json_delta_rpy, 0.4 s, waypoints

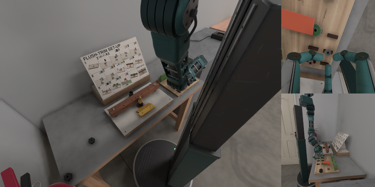R -12 -434 44, 0 0 -100, -70 71 0, 28, tips 0 -22 136, 19 11 136, -20 11 136. Base. Camera 17 343 709, 27 -63 -72, -94 -35 -5

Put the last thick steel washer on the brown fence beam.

{"arm": {"position": {"x": 0.3, "y": -0.8, "z": -39.4}, "rotation": {"roll": -0.3, "pitch": 0.2, "yaw": 0.0}, "thumb": {"thumb_x": 0.0, "thumb_y": -0.2, "thumb_z": 0.0}, "index": {"index_x": 0.2, "index_y": -0.2, "index_z": -0.1}, "middle": {"middle_x": 0.0, "middle_y": 0.1, "middle_z": -0.1}}}
